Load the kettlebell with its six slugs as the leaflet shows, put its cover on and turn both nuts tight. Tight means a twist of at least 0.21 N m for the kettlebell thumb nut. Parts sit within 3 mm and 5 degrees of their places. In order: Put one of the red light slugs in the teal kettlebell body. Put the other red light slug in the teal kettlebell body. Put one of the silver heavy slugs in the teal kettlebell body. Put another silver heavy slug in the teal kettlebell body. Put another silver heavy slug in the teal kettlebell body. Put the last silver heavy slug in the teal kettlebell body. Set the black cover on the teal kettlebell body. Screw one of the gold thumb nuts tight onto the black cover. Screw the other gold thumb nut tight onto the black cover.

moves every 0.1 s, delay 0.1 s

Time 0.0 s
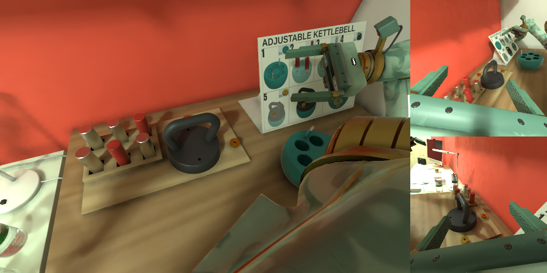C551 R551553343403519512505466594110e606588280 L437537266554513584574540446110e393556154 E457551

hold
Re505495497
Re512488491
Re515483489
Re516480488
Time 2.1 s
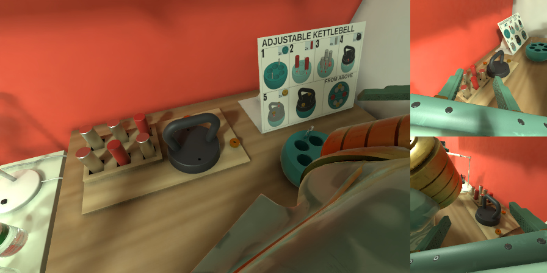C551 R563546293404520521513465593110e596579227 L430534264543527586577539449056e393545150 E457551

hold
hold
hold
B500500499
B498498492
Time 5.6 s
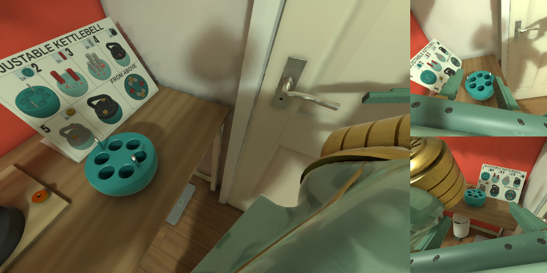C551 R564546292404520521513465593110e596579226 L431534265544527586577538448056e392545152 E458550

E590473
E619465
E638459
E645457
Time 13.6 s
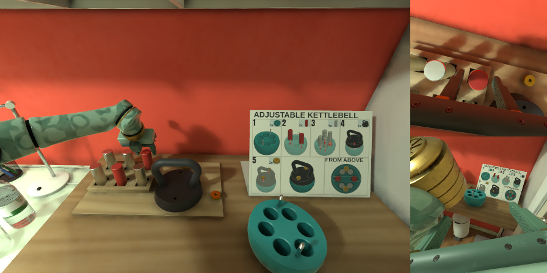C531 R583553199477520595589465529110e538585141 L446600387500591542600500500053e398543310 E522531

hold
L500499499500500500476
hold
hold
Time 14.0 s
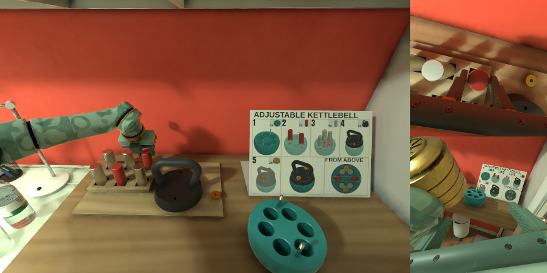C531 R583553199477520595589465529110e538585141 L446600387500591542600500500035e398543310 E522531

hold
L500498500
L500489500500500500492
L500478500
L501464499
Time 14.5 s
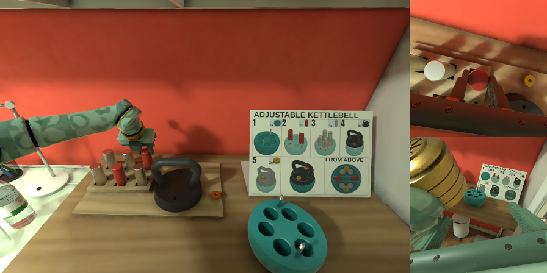C531 R583553199477520595589465529110e538585141 L446595387500591542600500500035e398541310 E522531

L502453499
L507447496500502500500
L512448493500504500500
L520452488501506500500
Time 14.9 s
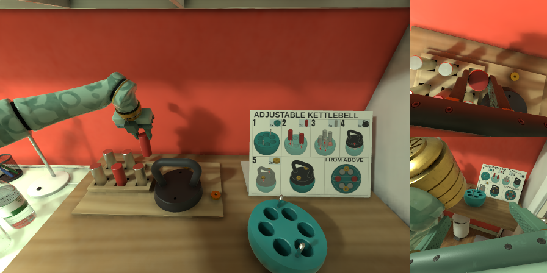C531 R583553199477520595589465529110e538585141 L448574386502591542600500497035e398534310 E522531

L529458483501509500500
L537468478500512500500
L543477474500513500500e511485505
L546486472500514500500
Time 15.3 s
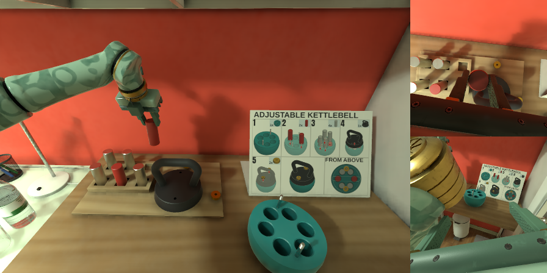C531 R583553199477520595589465529110e538585141 L463561377508590542598500481035e402527312 E522531

L546493471500515500500
L546497471500515500500
L547498470500515500500
L548499470499515500500
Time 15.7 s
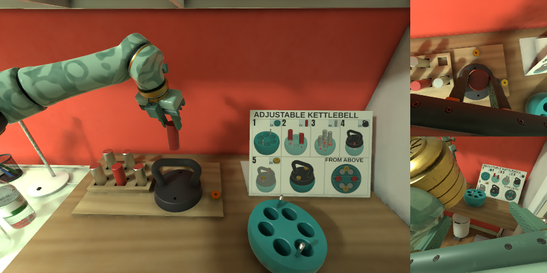C531 R583553199477520595589465529110e538585141 L483559364516590539592501460035e409525315 E522531

L548499470500515499500
L547500470500515499500
L546499470500515500500
L547499470500515500500
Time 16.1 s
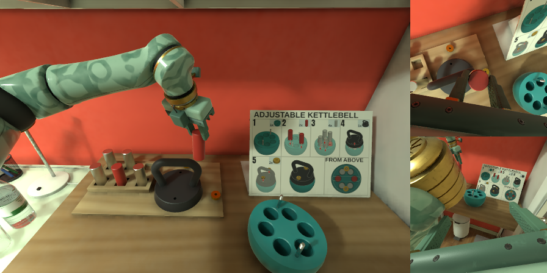C531 R583553199477520595589465529110e538585141 L504559352525591534580501441035e420524320 E522531

L547499470500515500500
L546499470500515499500
L546499470500515499500
L546499470500515500500
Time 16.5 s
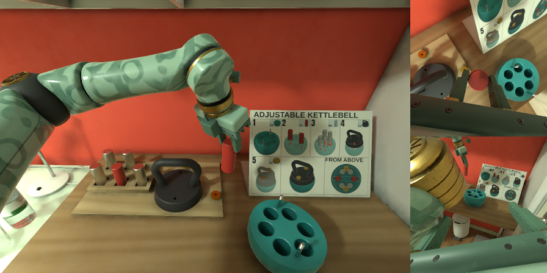C531 R583553199477520595589465529110e538585141 L524559339532591528565501424035e435523323 E522531

L547498470500515500500
L546498470500515499500
L545499470500514499500
L545500470500514499500
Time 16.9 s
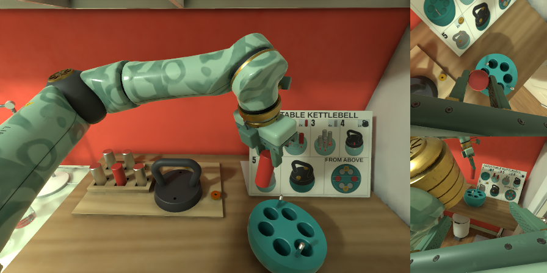C531 R583553199477520595589465529110e537585141 L544559326537591520547500412035e453522323 E522531

L545502470500514499500
L541510473500512499500
L534518478500510499500
L522520485500506499500
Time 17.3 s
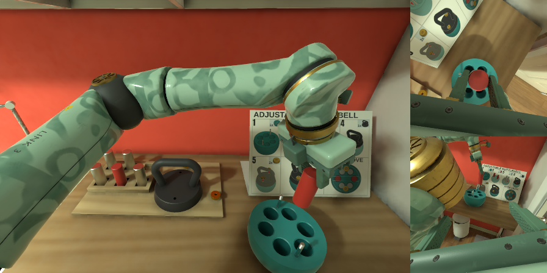C531 R583553199477520595589465529110e537585141 L561564314540591513530500405035e469525321 E522531

L511517492
L504510497
hold
hold
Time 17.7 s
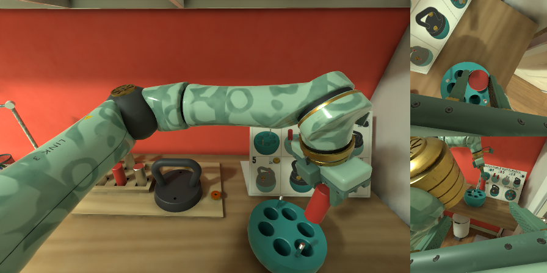C531 R583553199477520595589465529110e537585141 L565569312541590512528500404035e472527320 E522531

hold
L499509501
L499520501500500499500
L499525500
L500524499
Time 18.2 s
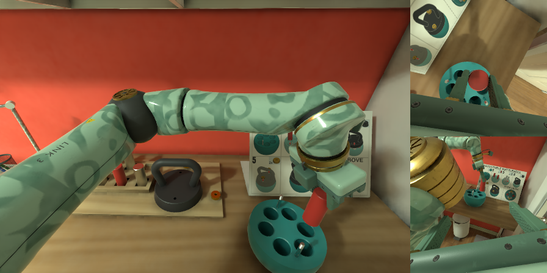C531 R583553199477520595589465529110e537585141 L565575312542590512528500404035e471532321 E522531

L500519499
L500515499
L499519500
L499526500
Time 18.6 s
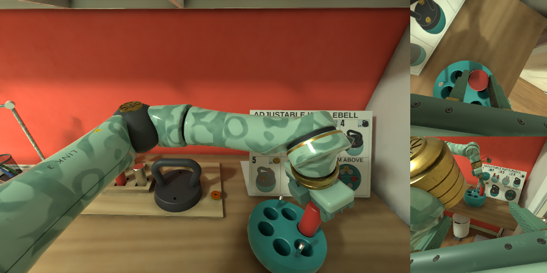C531 R583553199477520595589465529110e537585141 L565583312542590512528500404035e471537322 E522531

L500528499
L500527499
L500520499
L500512500
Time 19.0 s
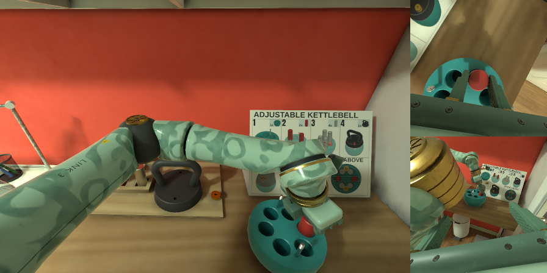C531 R583553199477520595589465529110e537585141 L565595312542590512528499404035e471544322 E522531

L499505499
hold
hold
L500499500
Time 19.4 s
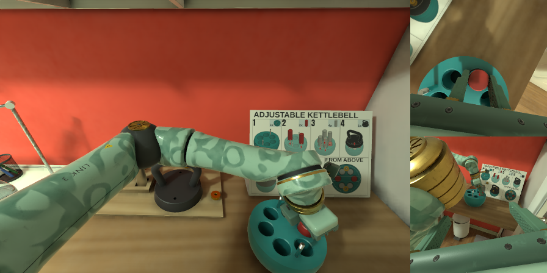C531 R583553199477520595589465529110e537585141 L565598312542590512528500404035e471545322 E522531

L500500500500500500510
L500500500500500500509
L500498500
L500489500
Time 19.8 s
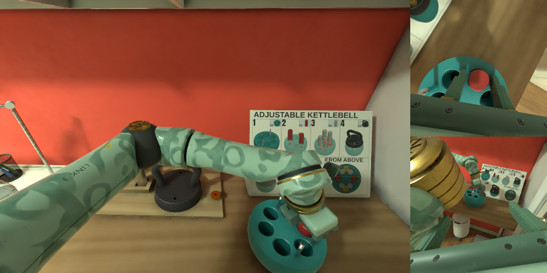C531 R583553199477520595589465529110e537585141 L565598312542590512528499404044e471545322 E522531

L499478500
L495464501500499500500
L490456504500497500500
L476460510500492500500
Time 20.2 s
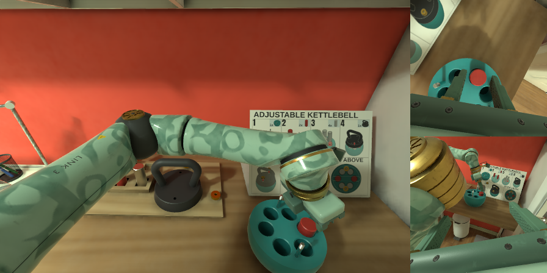C531 R583553199477520595589465529110e537585141 L562581313542590514532500405044e469536322 E522531

L462471516499488500512
L452484520499485501500
L449495521500483501500
L448500521500482501500
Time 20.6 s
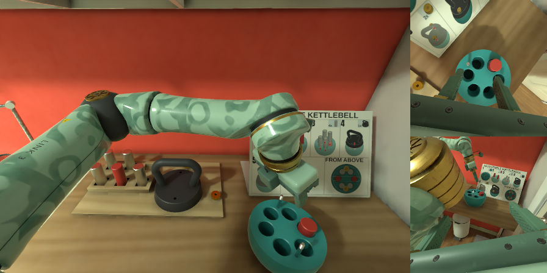C531 R583553199477520595589465529110e538585141 L544575321538590521550499413056e453531325 E522531

L447501522499482501500
L446500522499483501500
L446500522500483501500
L446501521500482501500
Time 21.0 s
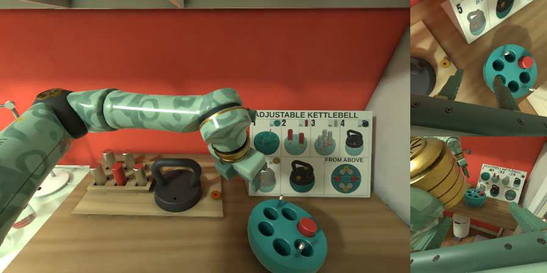C531 R583553199477520595589465529110e538585141 L521575330532590530570499429056e432530324 E522531

L446501521499482501500
L446501521499483501500
L446501521500483501500
L446501521500482502500
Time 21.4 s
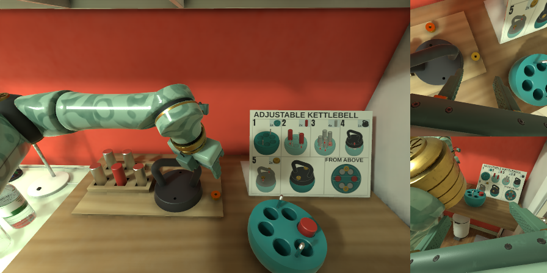C531 R583553199477520595589465529110e538585141 L498576339523590536586498449056e413531319 E522531

L446501521499482502500
L446501521499482501500
L446501521500483501500
L446500521500483501500
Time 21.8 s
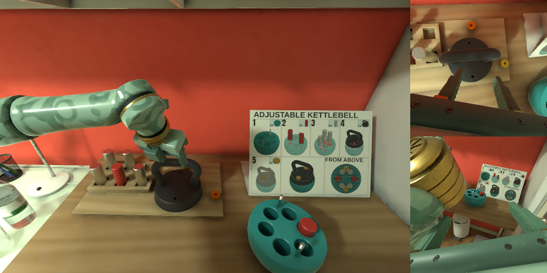C531 R583553199477520595589465529110e538585141 L475576348512591540596499473056e398533310 E522531

L446500521500482501500
L445501520500482501500e477502479
L445502520500483501500e479502479
L447507519500485501500
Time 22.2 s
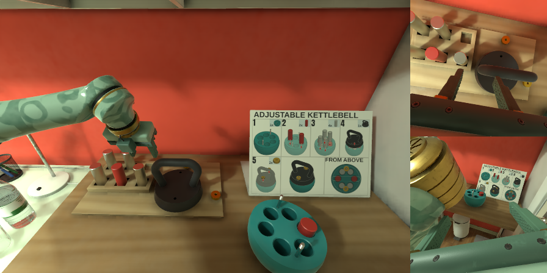C531 R583553199477520595589465529110e538585141 L452576357501591541600499498056e388535301 E522531

L449513519500487501500
L453520518500490501500
L459524515500493501500
L470522510500496501500
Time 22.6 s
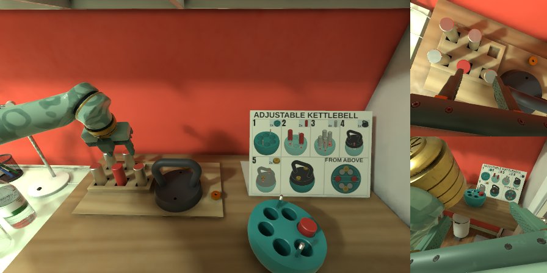C531 R583553199477520595589465529110e538586141 L432584365495591540599500514056e382539294 E522531

L481517506
L491509503
hold
hold
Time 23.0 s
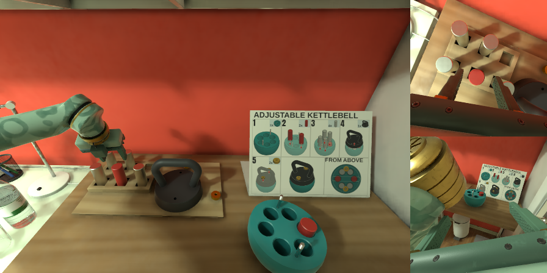C531 R583553199477520595589465529110e537586141 L427589367493591540599500515056e380540292 E522531

hold
hold
hold
L501499500
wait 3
L499507500500500500497
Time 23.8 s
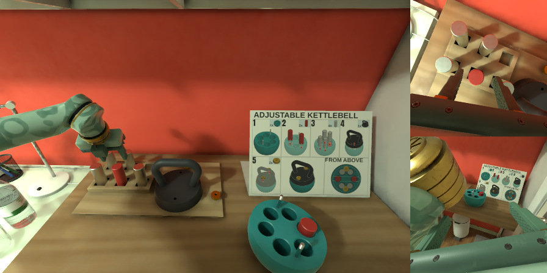C531 R583553199477520595589465529110e537586141 L427589367493591540599500515056e381540292 E522531

L499515500
L499519500
L499519500501499499500
L499517500
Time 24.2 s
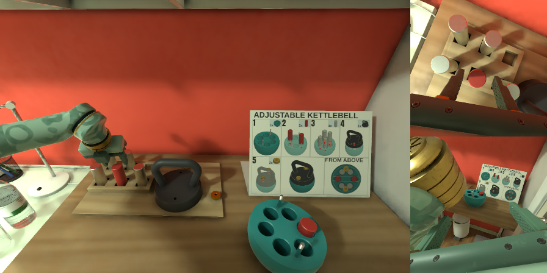C531 R583553199477520595589465529110e537586141 L427596367494591540599500516053e380542292 E522531

L499513500500500500500
L500507500
hold
hold
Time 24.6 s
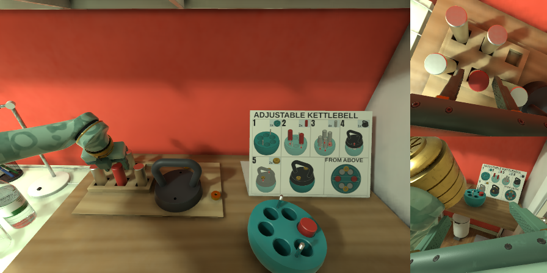C531 R583553199477520595589465529110e537586141 L426600367494591540599500516053e381542292 E522531

L500499499500500500476
hold
hold
hold
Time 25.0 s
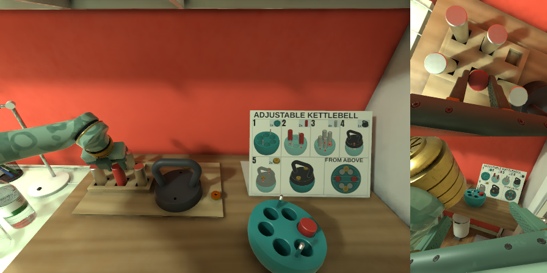C531 R583553199477520595589465529110e537586141 L426600367493591540599500516035e381542292 E522531

L500498500
L500490500500500500493
L500478500500500500504
L501464500
L502454499
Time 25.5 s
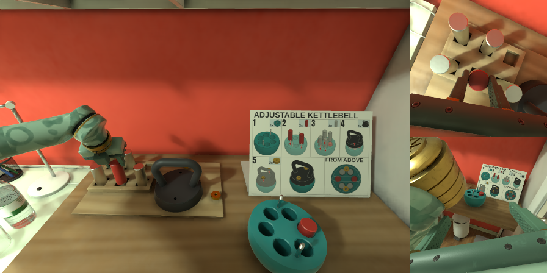C531 R583553199477520595589465529110e538586141 L426591367494591540599500516035e380541292 E522531

L507450497500502500500
L513449495501504500500
L521452491501507500500e506486508
L529458487500510500500e508485510
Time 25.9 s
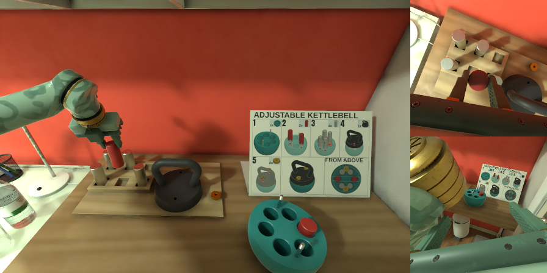C531 R583553200477520595589465529110e537586141 L432571364496591541600500510035e382537294 E522531

L538467483500513500500e511487513
L544477481500515500500e512489514
L548486479500516500500e513490515
L550492477500517500500e515491515
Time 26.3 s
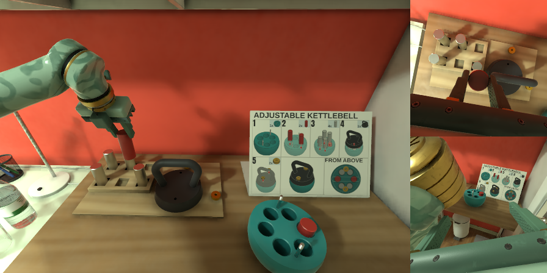C531 R583553200477520595589465529110e537586141 L450560357504591541599500489035e387532300 E522531

L550497476500518499500e517492516
L550499477500518499500e519493517
L550499477500517500500e522493519
L551499476500517500500e525492520
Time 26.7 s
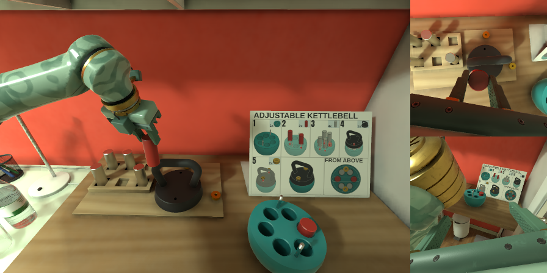C531 R583553200477520595589465529110e537586141 L474559345515591538592501461035e396528307 E522531

L551499476500517499500e527491519
L550499476500517499500
L549499476500517500500
L550499476500518500500
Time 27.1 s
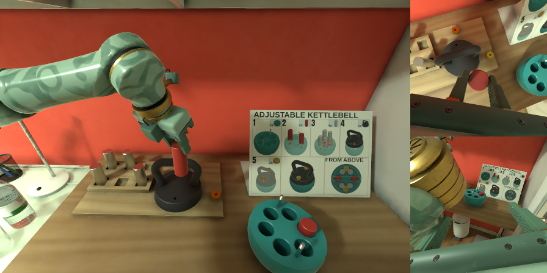C531 R583553199477520595589465529110e538585141 L492559336523591533581501442035e409524315 E522531

L550499475500518499500
L550499475500517499500
L549499476500517499500
L550499476500517499500
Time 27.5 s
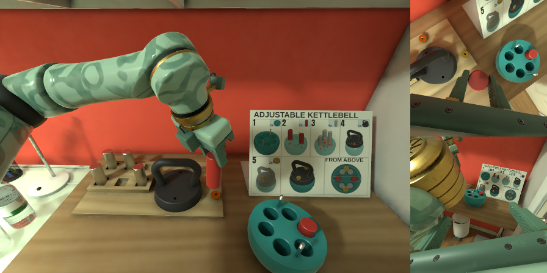C531 R583553199477520595589465529110e537585141 L516559325532591525561500421035e426523321 E522531

L550500475500517499500
L548502476500517500500
L543511478500515500500
L536520482500511499500
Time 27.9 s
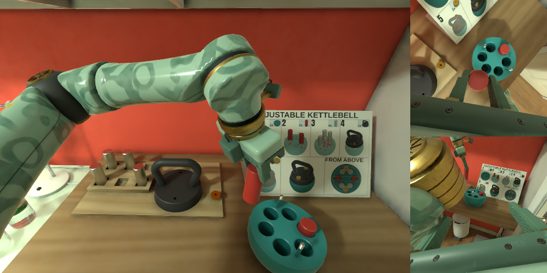C531 R583553199477520595589465529110e537585141 L534561316536592518543501410035e445523324 E522531

L524521488500506499500
L513518493
L505510497500501499500
hold
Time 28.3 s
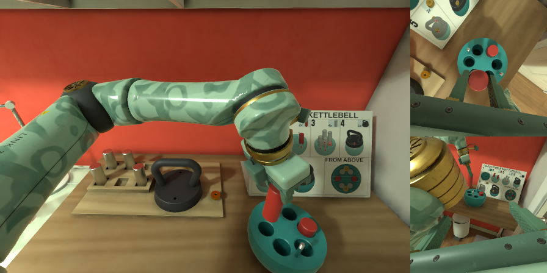C531 R583553199477520595589465529110e537585141 L541569312538591516538500407035e451527325 E522531

hold
hold
L499510500
L499520501500500499500
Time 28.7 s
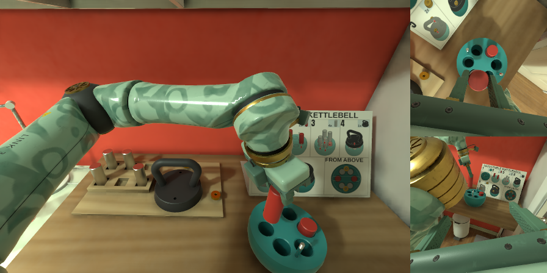C531 R583553199477520595589465529110e537585141 L541571313538591515538500407035e451529325 E522531

L499524501
L499523500
L499519499
L499516499
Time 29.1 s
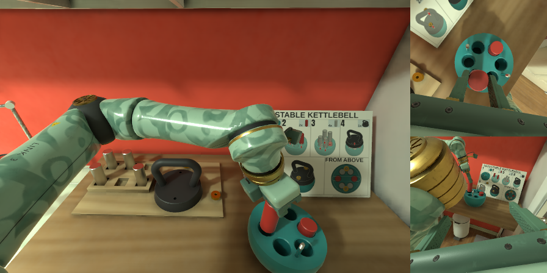C531 R583553199477520595589465529110e537585141 L541581313539591515538500407035e450535326 E522531

L500519500
L500526500
L500528499
L500527499
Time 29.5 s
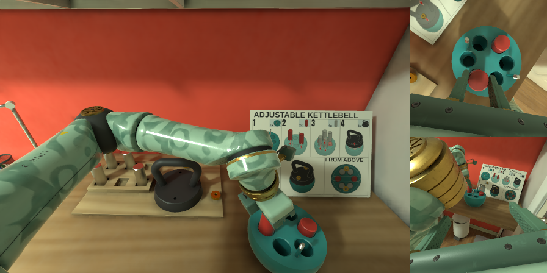C531 R583553199477520595589465529110e537585141 L541591313539591515538500407035e450541326 E522531

L500520499
L500512499
L500505499
hold
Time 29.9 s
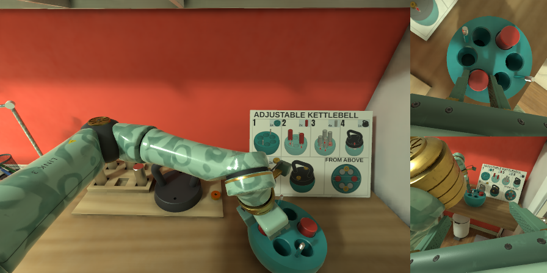C531 R583553199477520595589465529110e538585141 L541598313539591516538500407035e451545326 E522531

hold
L500501500499500500510
L500501500499500500509
hold
hold
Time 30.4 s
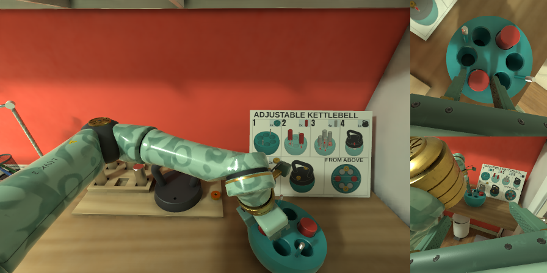C531 R583553199477520595589465529110e537585141 L541598313539591515538499407044e451545326 E522531

L499498499
L499489499
L499478500
L497465502500499500500
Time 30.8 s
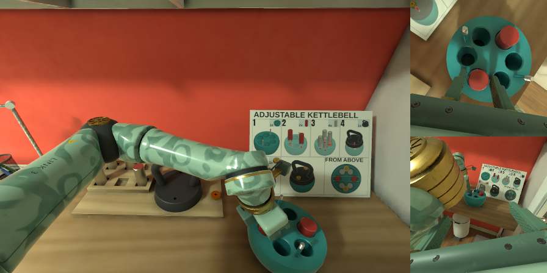C531 R583553199477520595589465529110e537585141 L541595313539591515538499407044e450543326 E522531

L492456505500498500500
L478460512500495500500
L465470520500492500512
L457483525500490500500
